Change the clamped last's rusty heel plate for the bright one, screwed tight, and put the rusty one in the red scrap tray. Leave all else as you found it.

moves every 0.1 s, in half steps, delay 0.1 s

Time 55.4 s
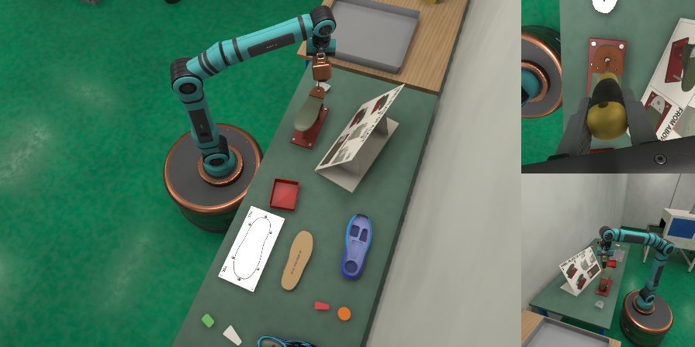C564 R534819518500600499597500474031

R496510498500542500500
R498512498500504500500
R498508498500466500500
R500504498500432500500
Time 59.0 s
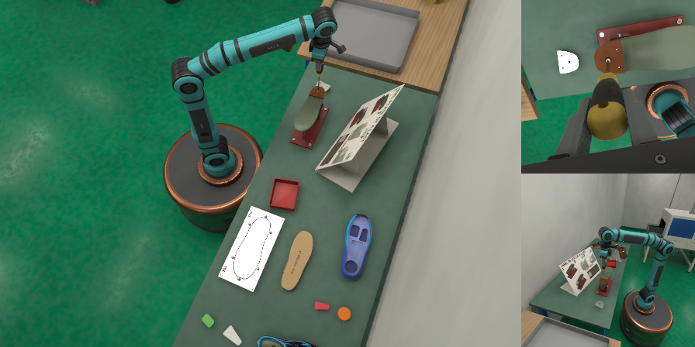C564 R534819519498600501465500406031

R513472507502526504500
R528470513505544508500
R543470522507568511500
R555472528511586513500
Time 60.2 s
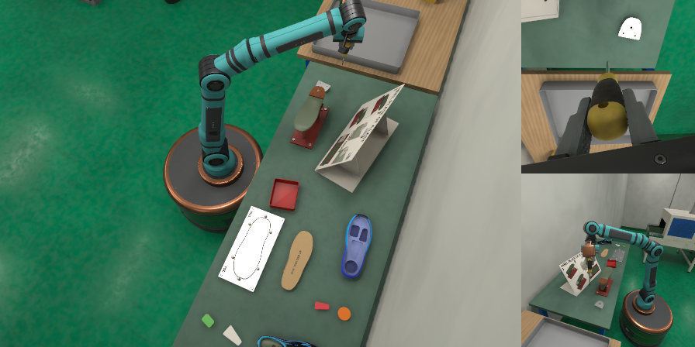C564 R565810534509595530405499531031

R577510528519604486500
R575526524516602484500
R571556522512596483500
R568584519510590481500
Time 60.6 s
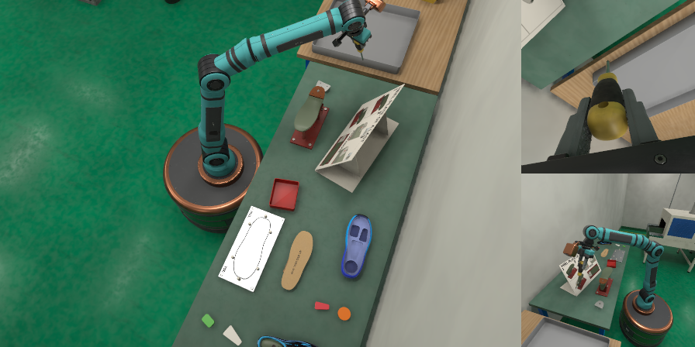C564 R579815539534591526441499581031

R564610517506586481500
R560626514504582481500
R556634514502580482500
R551634510500576482500
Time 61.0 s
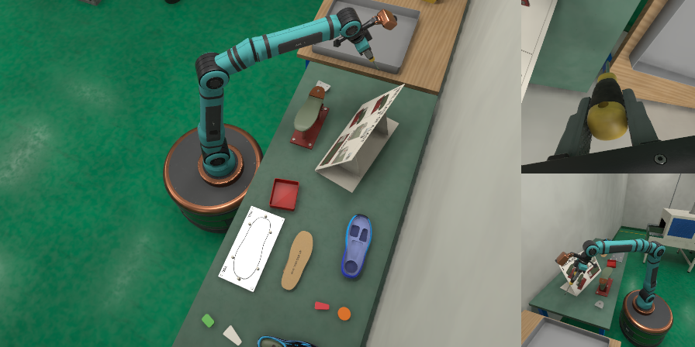C564 R591836542551586506490499599031

R543626509498566484500
R533618508497552488500
R513600507497534492500
R495588507498518496500
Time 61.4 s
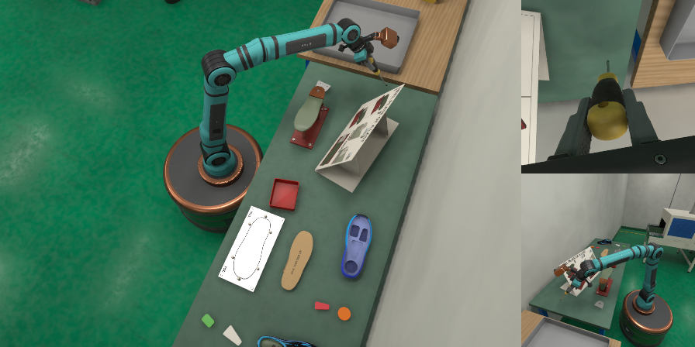C564 R598858544556582486524500597031

R475574507
R461570510
R449568514
R445572514500500502500
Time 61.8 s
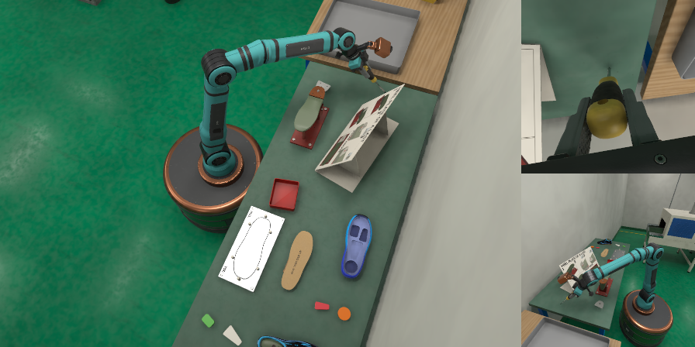C564 R592871545557581484527500596031

R449576514
R455578513
R463576510502500504500
R470570505
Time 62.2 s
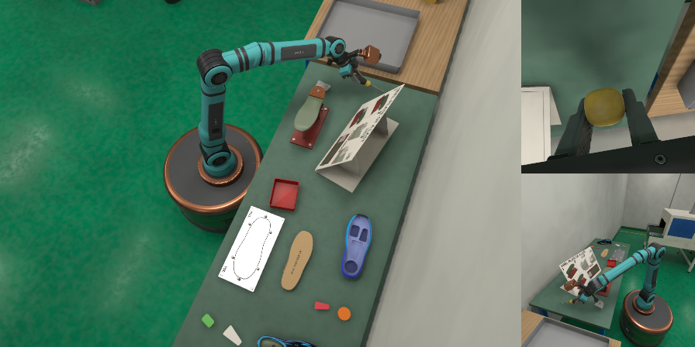C564 R584885548557581484527500596032

R478558504
R484546502500500504500
R490532501500500502500
R492520501500500500514
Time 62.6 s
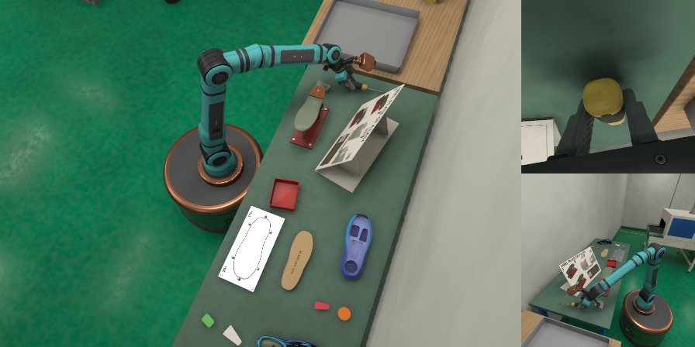C564 R581895548556582485527500596032

R494508501500500500506
hold
hold
hold
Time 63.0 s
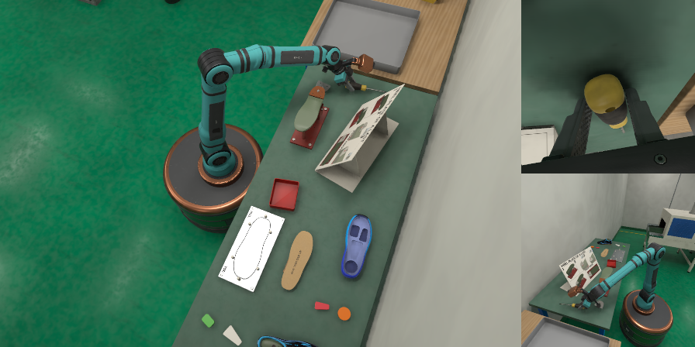C564 R581896549556582484527500596038

hold
R498492498500502500508
R496486498500502500514
R492470501500500500500
R488456501
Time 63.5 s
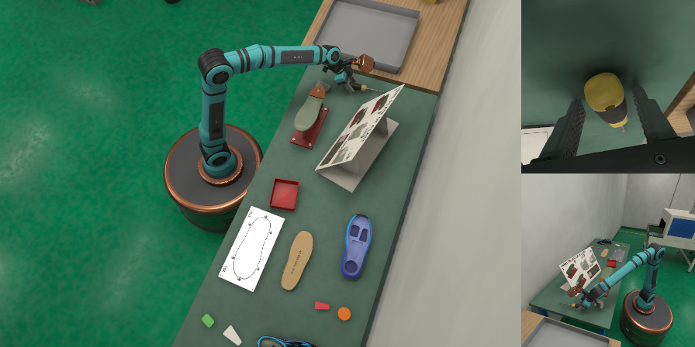C564 R581895549555582484528500596052

R488450501
R488450501
R486436498500500502500
R479414494502502504493
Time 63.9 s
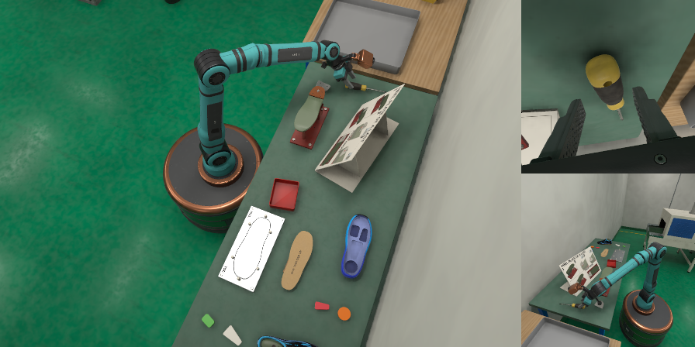C564 R579887549555582484527500596052

R470384487503502506500
R464368482503502510487
R451372471506504517500
R437388457509506523494
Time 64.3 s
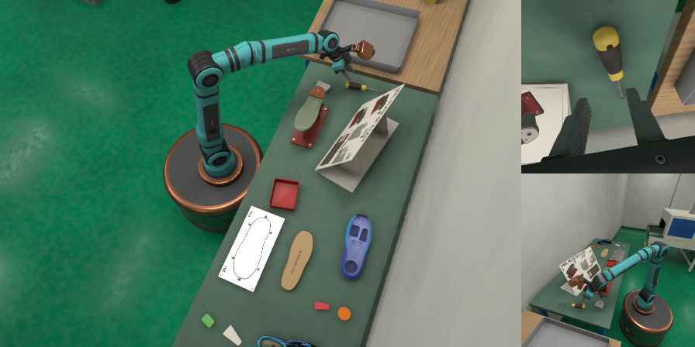C564 R574867547551584485528500596039

R417420441509508531500
R397446427512508539496
R380474417515510545500
R372490411517512548500
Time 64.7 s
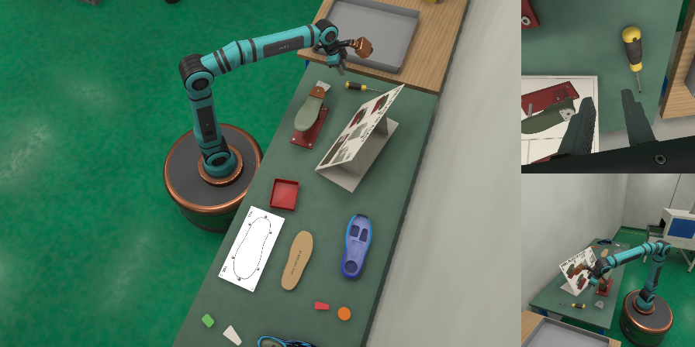C564 R559854536533594489533499594029

R380498417517512546500
R396500429516510540500
R422500446511508531500
R446500462508504521497
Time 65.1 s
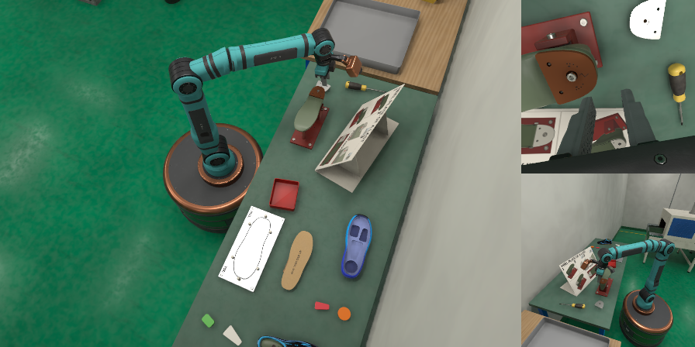C564 R539853522508600498539499592029

R470500479503502512500
hold
hold
hold
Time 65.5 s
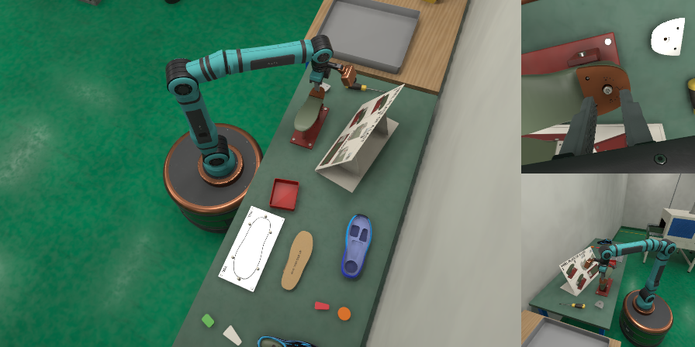C564 R534853519500600500540499592026

hold
hold
R498512498
R500524498
R500532498
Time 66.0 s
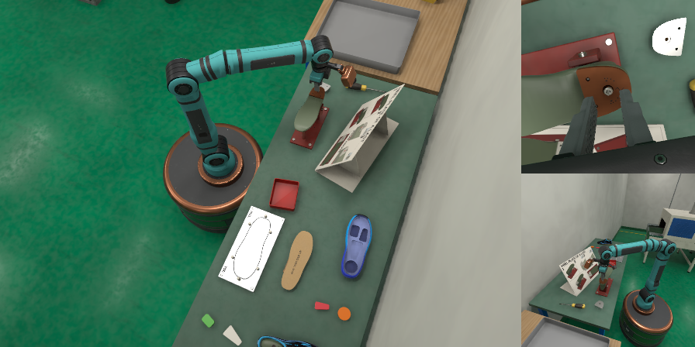C564 R535856519500600500540500592026

R498530500
R496522500
R498514500
R498506498
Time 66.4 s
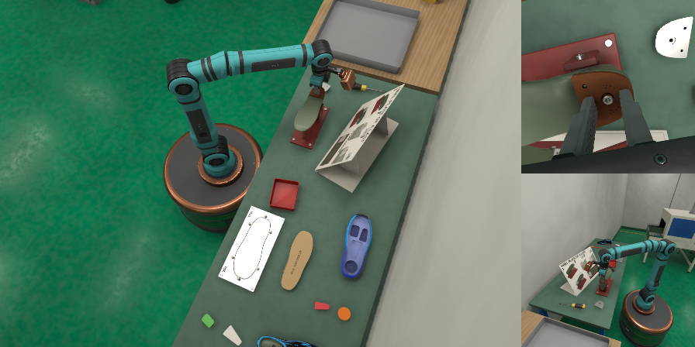C564 R535860519500600500540500591026

hold
hold
R498498500500500500496
hold
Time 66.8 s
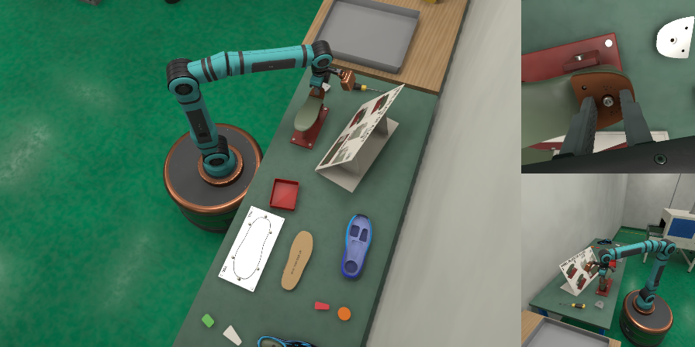C564 R535861519500600500540500591022

R498498500500500500496
hold
R496498498500500500496
hold
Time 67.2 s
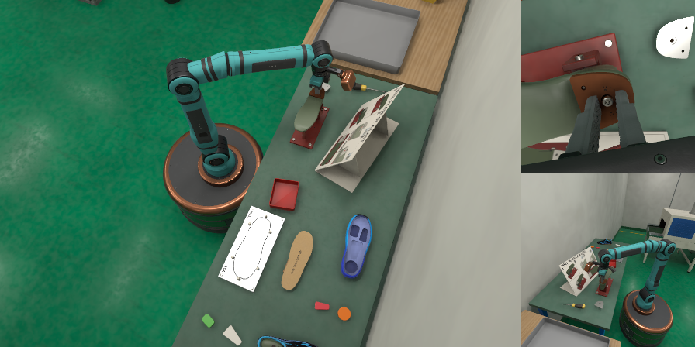C564 R535861519500600500540500591014

R498498498500500500496
hold
R498496500500500500497
hold
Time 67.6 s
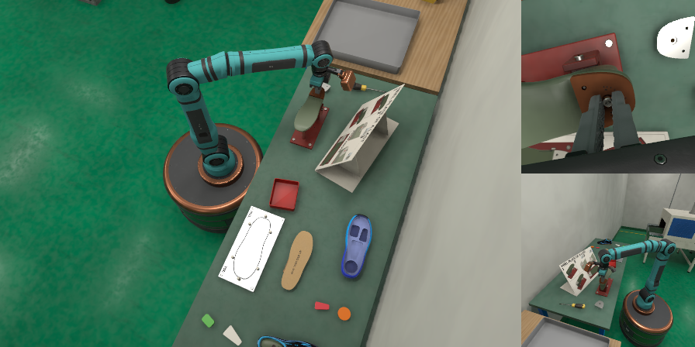C564 R535861519500600500540500591010

hold
R498498498
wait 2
R498492500
R498488500
R498480500
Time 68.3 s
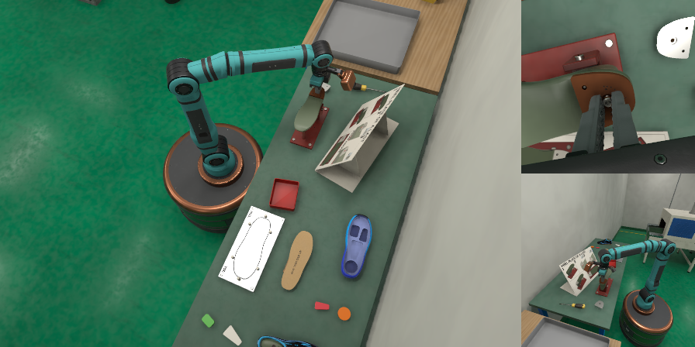C564 R535860519500600500540500591010

R498476500
R498474504
R502474514
R508472535
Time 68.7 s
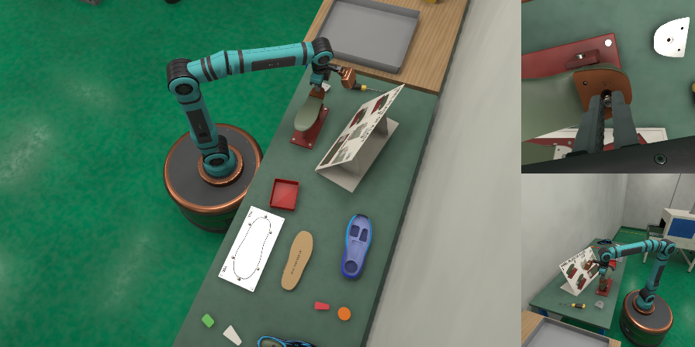C564 R535856520500600500540500591010

R512472557
R519482578
R522502590
R522538588
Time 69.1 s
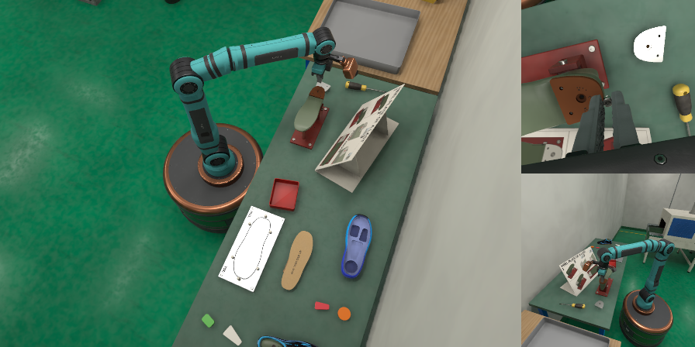C564 R538853532500600500540500592010

R519572578
R513606561
R509622547
R506622534
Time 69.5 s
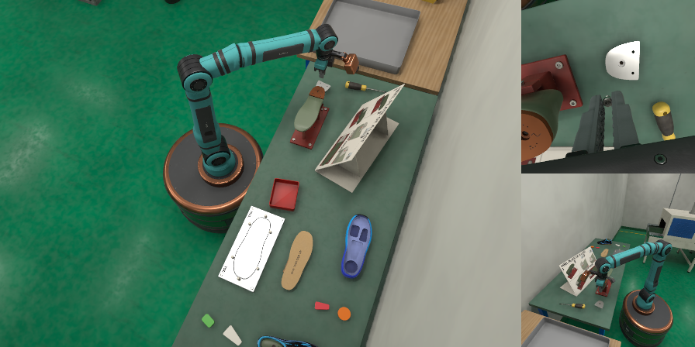C564 R541870544500600500540501592010

R505606526
R502576518
R501550510
R498524504
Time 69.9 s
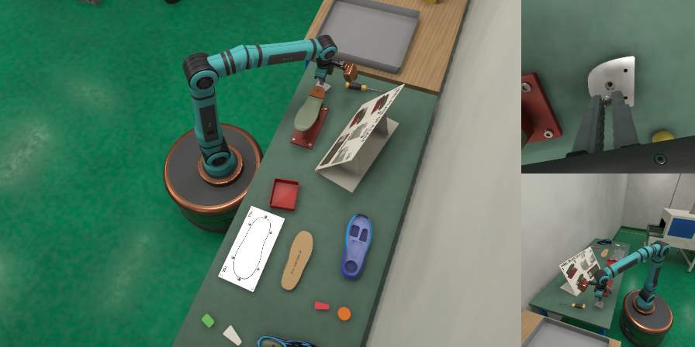C564 R542886548500600500540500592010

hold
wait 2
R498498500
R498502500
R498508498
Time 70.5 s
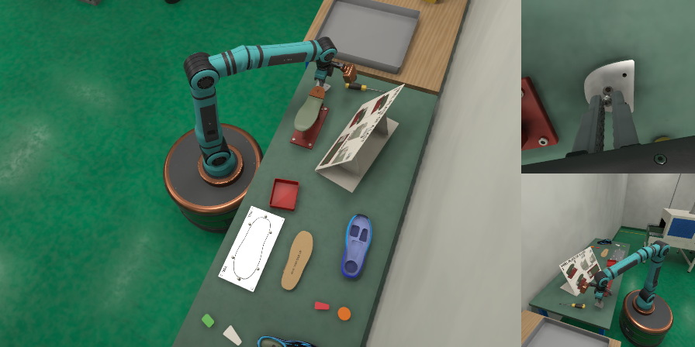C564 R542887549500600500540500591010

R498510498
R498512498
R498510498
R498510498
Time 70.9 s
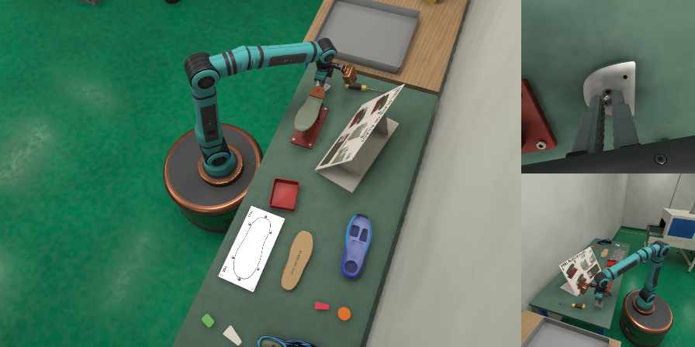C564 R542890549500600500540500591010

R498508498
R498508500
R498508500
R498508500
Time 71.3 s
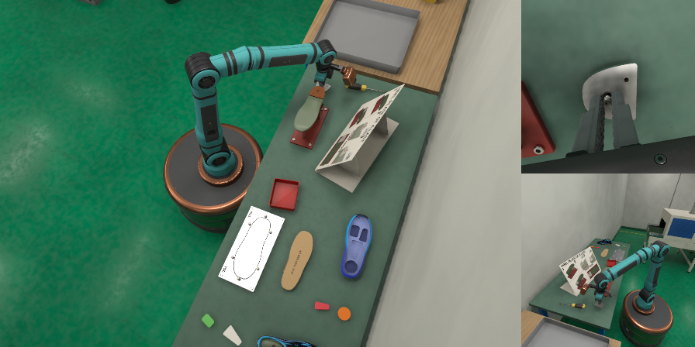C564 R542892549500600500540500591010

R498508498
hold
hold
hold
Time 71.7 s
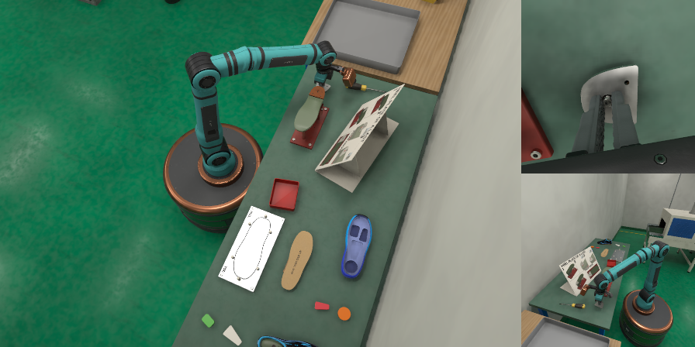C564 R542893549500600500540500592010

R498498500500502500510
hold
hold
R498498498
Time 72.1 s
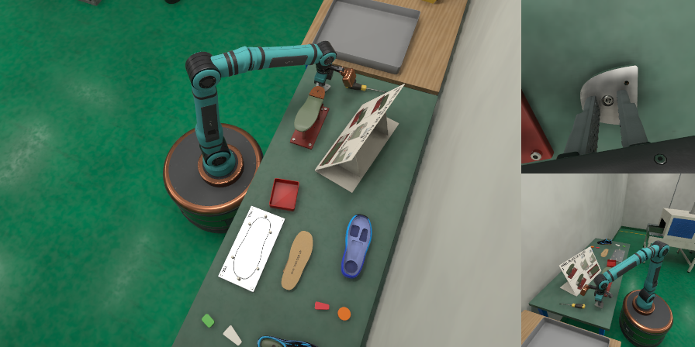C564 R542893549500600500541500591020

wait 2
R498488498
R498480498
R498472498
R498468498500500498504
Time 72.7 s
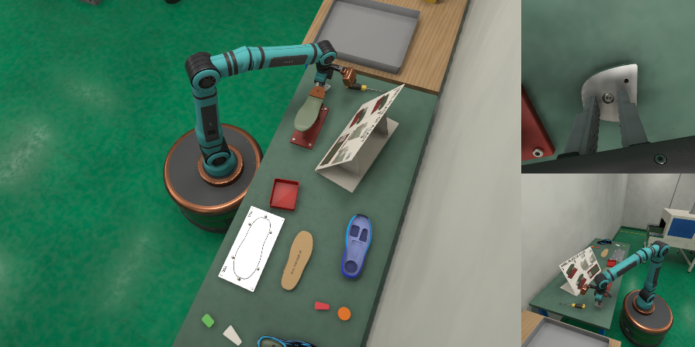C564 R542891548500600500541500591020

R498450496
R495430494498500496508
R495402490497500494500
R492382485497498492509
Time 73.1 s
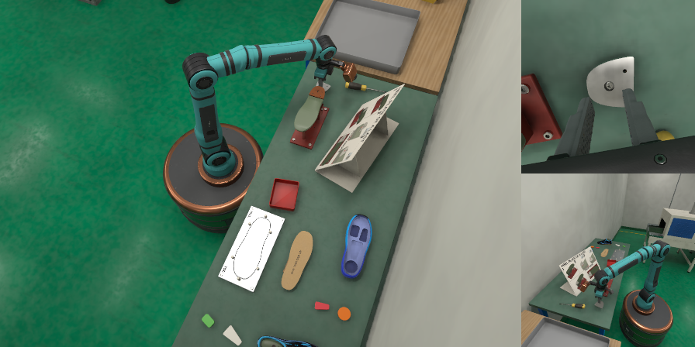C564 R542880548502600499541500591031

R489372477495498490500
R487376469492500485511
R483394454489500477500
R477416438487500469510
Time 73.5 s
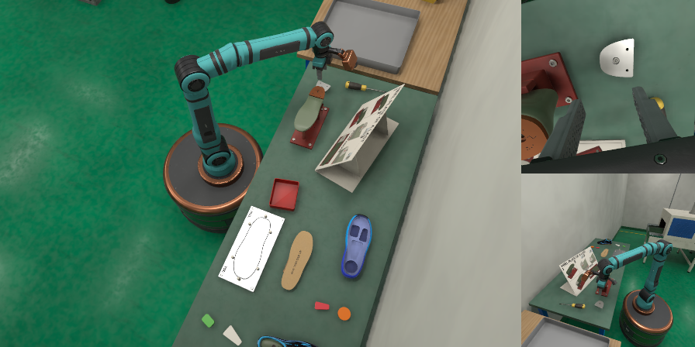C564 R540859543511599495541500591051

R471442421482500460500
R466464409479500454505
R466482411479500456500
R469490421482500460500
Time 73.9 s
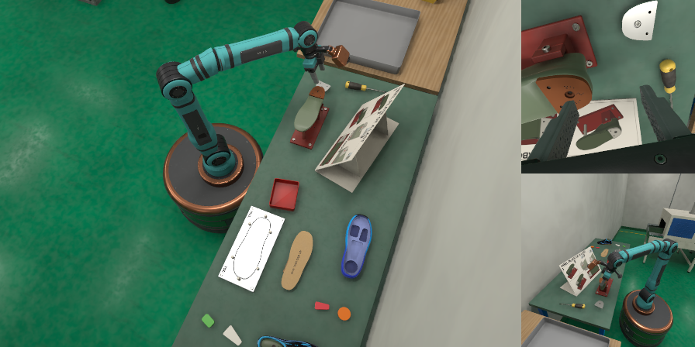C564 R535851528535592484541500591066

R478496442487500469500
R484496460490500479500
R492498479
hold
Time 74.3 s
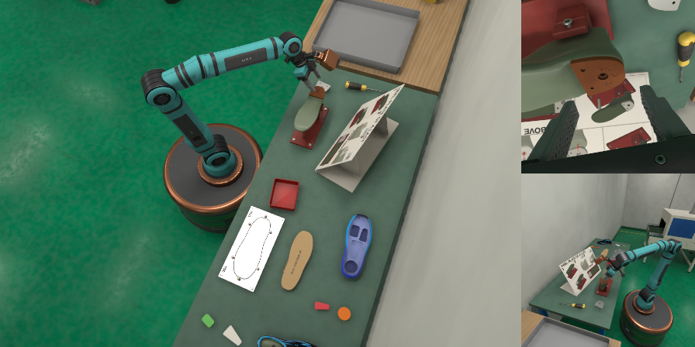C564 R532850520548585479541500591066

hold
hold
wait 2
R500506498500500498500
R506514495
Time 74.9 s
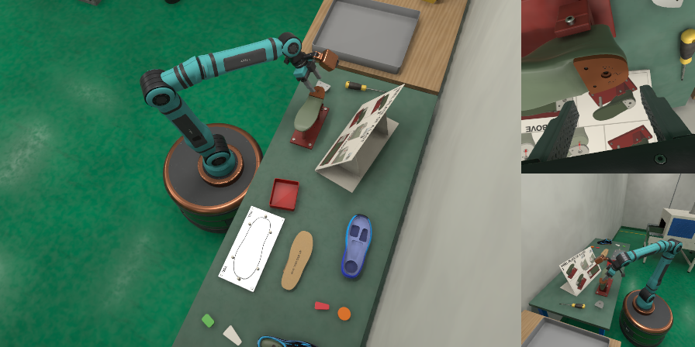C564 R532851519549585478541500591066

R511528493
R517538492
R515540492
R511534495
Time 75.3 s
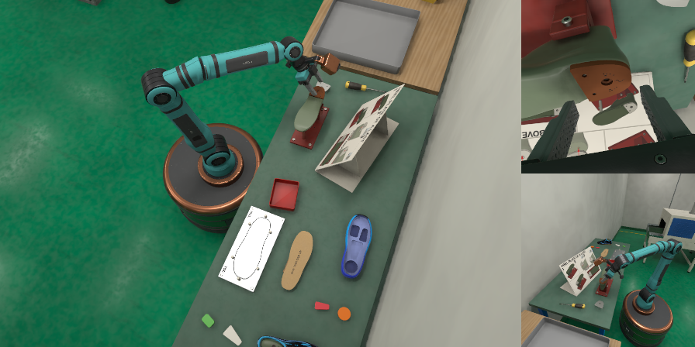C564 R535857518549584478541500591066

R504522496
R500512498
R498504498
hold
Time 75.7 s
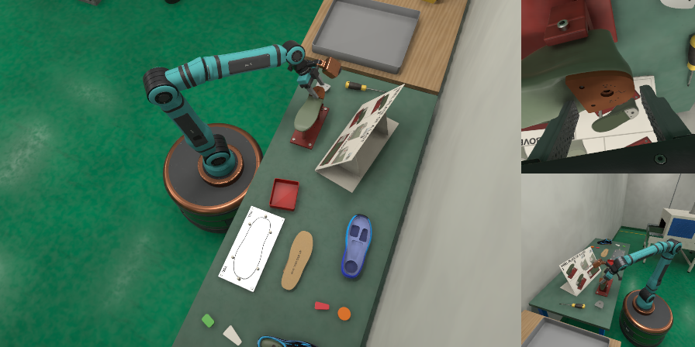C564 R536860518549584478541500591066

hold
R498502500502500500460
R498502500502500500460
R498500500502500500460
R498500500500500500490
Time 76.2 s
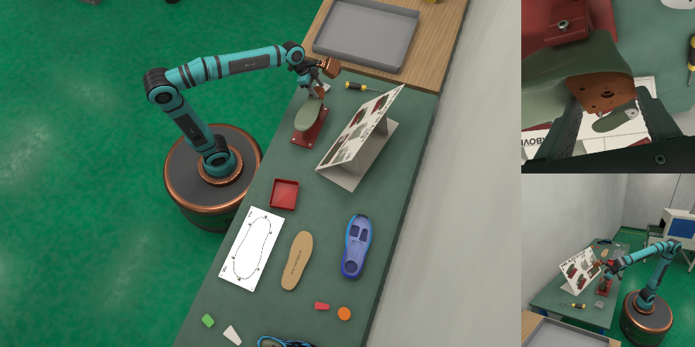C564 R536860518549584478541500591058

R498500500500500500490
R498500500502500500490
hold
hold
R498500500500500500500
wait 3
R498496500
R498490500
R498482500
R496474498
R493474495
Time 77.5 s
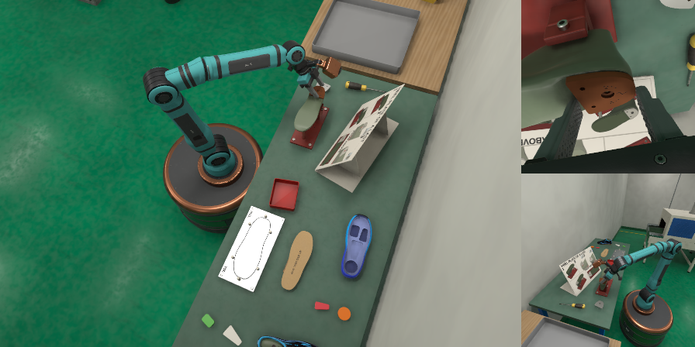C564 R536859518549584478541500591058

R490476485
R482476466500498500500
R470474443500496500500
R454472412500496498500
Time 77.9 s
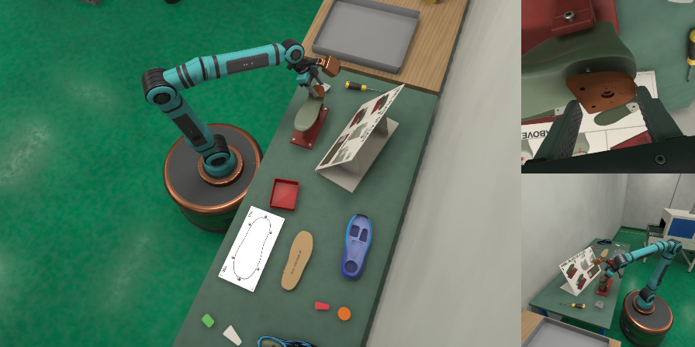C564 R534855514549585479540500592058

R444472389500494498500
R436474374500494498500
R433478368498494500500
R433486368498494500500
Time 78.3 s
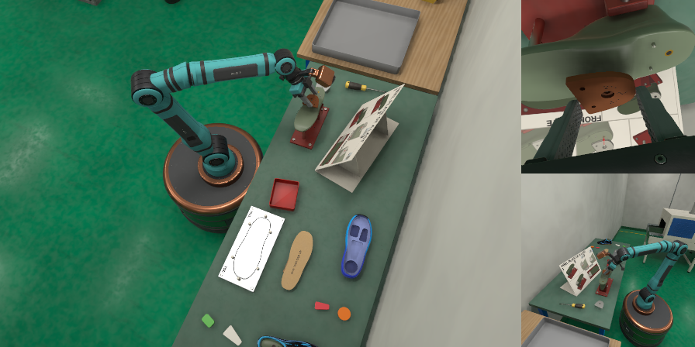C564 R525851495551584481536499593058

R438490374498494500500
R441492380498494500500
R443496385498494500500
R443498387498494500500
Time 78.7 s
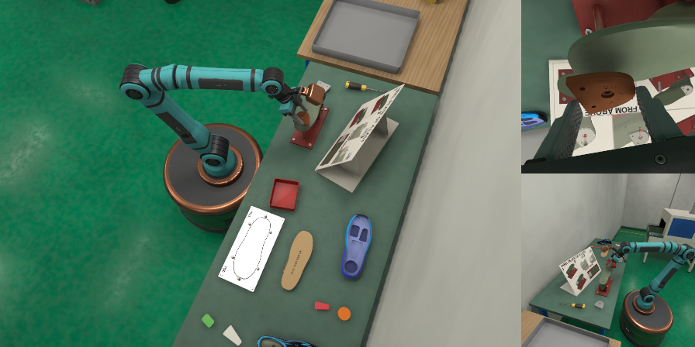C564 R514849472551584483532499595058

R444500389498494500500
R444504389498494500500
R444514389
R443526387498496500500
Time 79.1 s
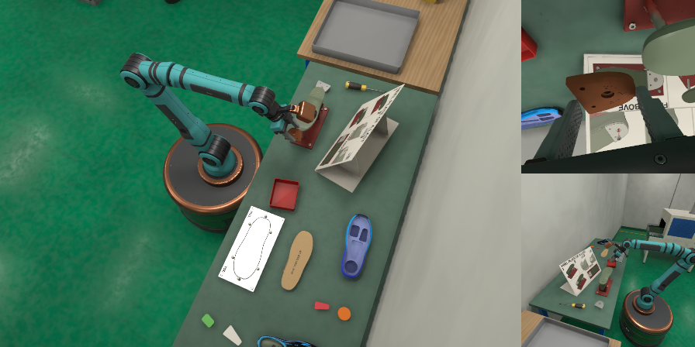C564 R505850453552584485528499596058

R445544387498494502500
R445564385498494502500
R445580387500494502500
R446590389500496500500
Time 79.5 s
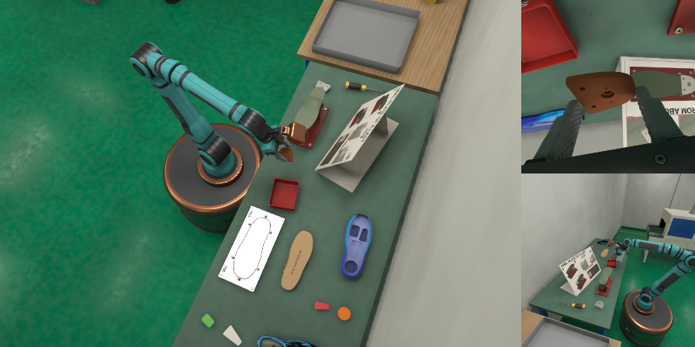C564 R495858433553584487524500597058

R449588399500496500500
R456578410498496500500
R464562429498496502500
R474544450
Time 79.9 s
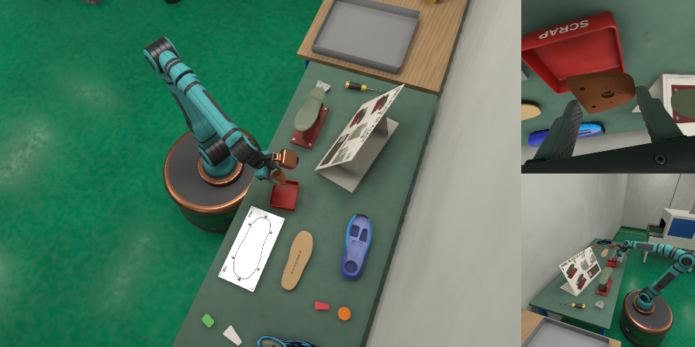C564 R487873415553584489521499598058

R483526472
R491512487
hold
hold
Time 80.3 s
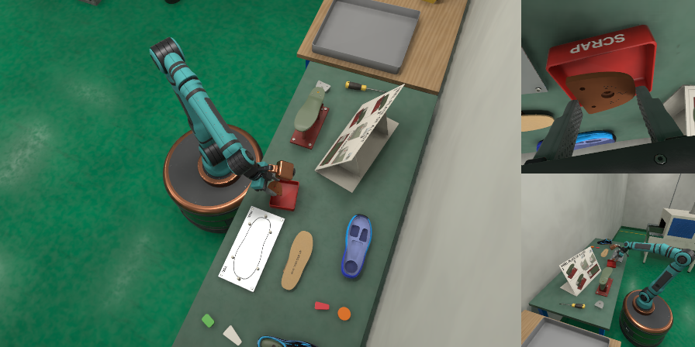C564 R484878410553584489521500598058

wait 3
R500498502
R500498504
hold
hold
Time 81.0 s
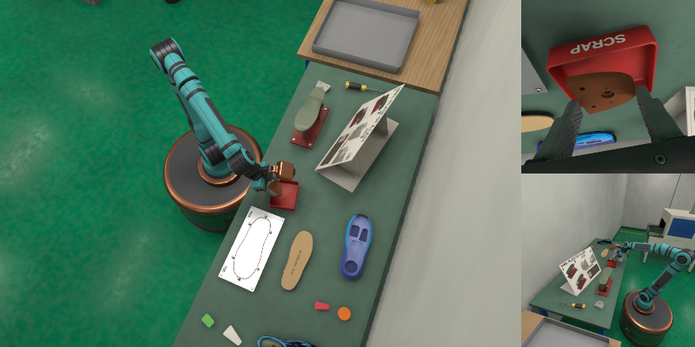C564 R485878410553584489521500598058

hold
R508502499
R518510496
R533524492
R543538491
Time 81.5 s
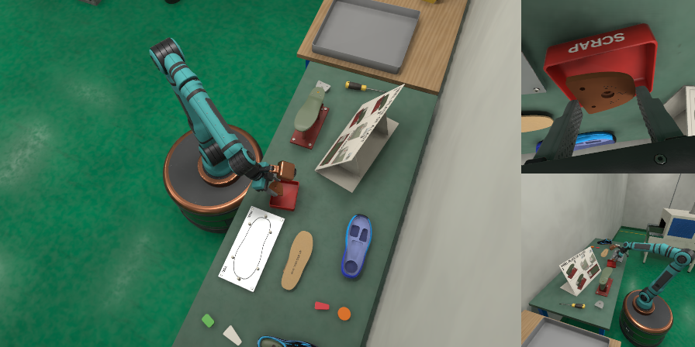C564 R487880410553584489521500598058

R539550492
R528558495500498500500
R514554498
R504548500
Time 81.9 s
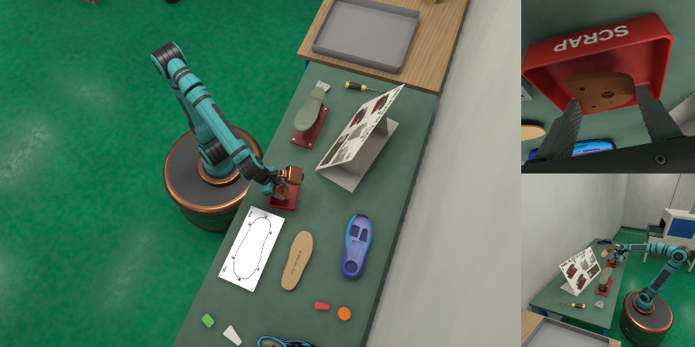C564 R494889408552585489520500598058

R500532500
R498520500500500500514
R498508502500500500509
hold
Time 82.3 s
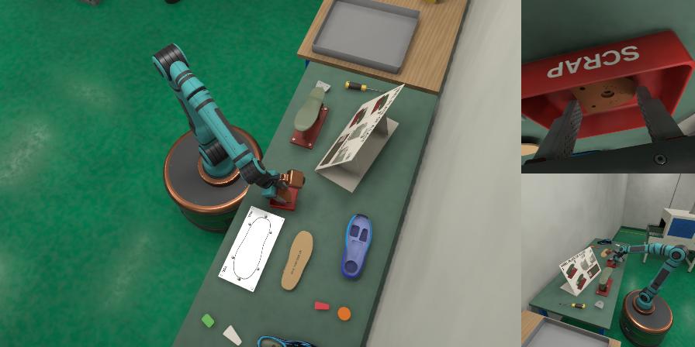C564 R494895408552585489520500598072

hold
hold
hold
R500486500
R498474500
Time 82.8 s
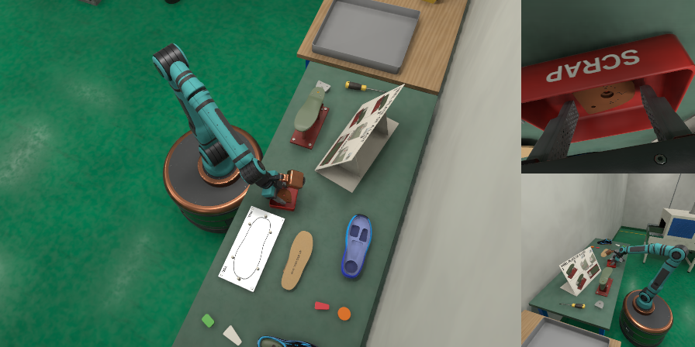C564 R494895408552585489520500598067

R496464502
R495460507500498500500
R498448518500492500500
R501430530500486502500
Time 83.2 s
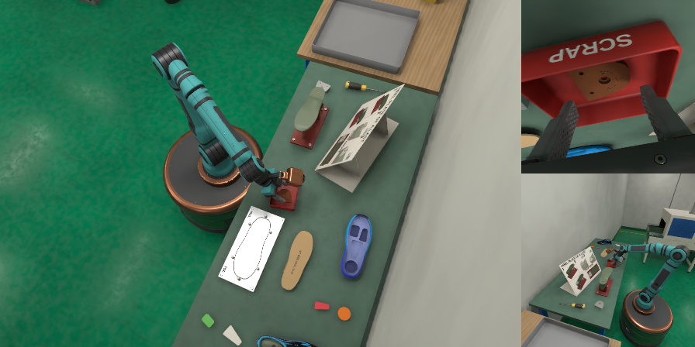C564 R494888409552585490519500598067

R508410551500476504500
R516396569500466504500
R523390584500456504500
R529388595500448504503
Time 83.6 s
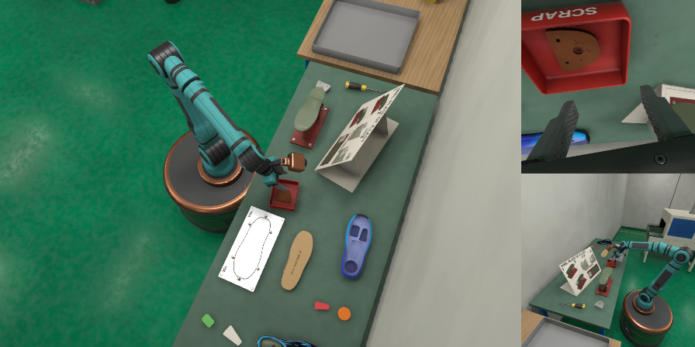C564 R496871420551586499500501600067

R533388601501446506500
R534388605501444506500
R534390607501444506500
R532394607501442506500
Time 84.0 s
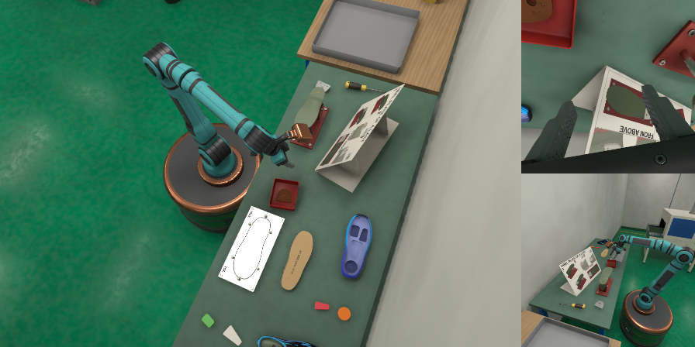C564 R502852438545588515467501594070

R534408611499440508500
R537424617497436508500
R540446626495430509500
R541464632491426511500
